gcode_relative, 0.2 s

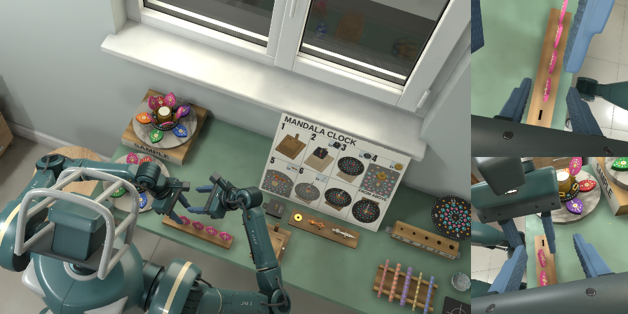R 405 -117 160, -2 77 -64, 100 3 0, 62. L 373 -85 98, -1 -51 -86, -100 1 0, 48. Base. Camera -296 -405 1759, 48 13 -87, 36 -93 7

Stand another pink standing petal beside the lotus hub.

T2 G91 G1 X0.4 Y-1.2 Z-14.1
